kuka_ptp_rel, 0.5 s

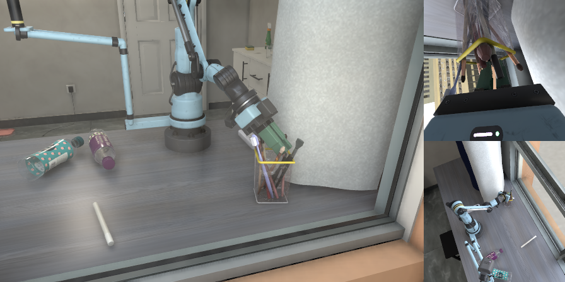R joints -8 -1 136 30 52 -39, 385 142 135, 55 48 -68, -62 78 5, 13. Camera 1007 -220 460, -88 27 -40, 29 96 0

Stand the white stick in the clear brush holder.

PTP_REL {A1 17.80, A2 -19.22, A3 -11.02, A4 9.02, A5 4.79, A6 -16.33}
GRIP(19.7)
